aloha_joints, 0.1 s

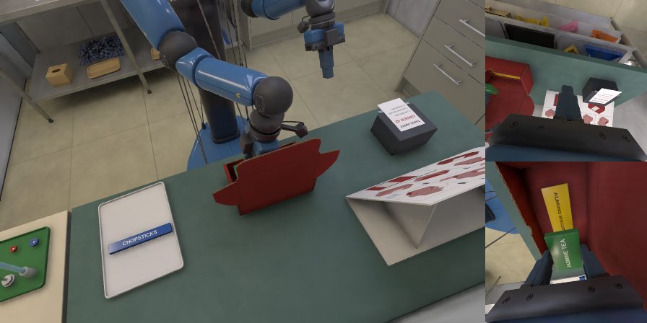R joints -26 34 69 -13 -109 112, 574 -27 937, 0 -24 -97, 100 0 0, 54. L joints 15 -19 142 8 -94 -13, 391 271 992, 50 0 -86, -1 100 0, 0. Torso joints 735. Base. Camera 931 -118 1514, -55 10 -83, 32 94 -10
[0.269, -0.324, 2.472, 0.134, -1.634, -0.219, 0.00, -0.457, 0.590, 1.209, -0.232, -1.901, 1.963, 0.57, 0.735, 0.000, 0.000, 0.000]

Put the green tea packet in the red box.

[0.268, -0.323, 2.472, 0.134, -1.634, -0.219, 0.00, -0.514, 0.640, 1.059, -0.218, -1.820, 2.057, 0.54, 0.735, 0.000, 0.000, 0.000]
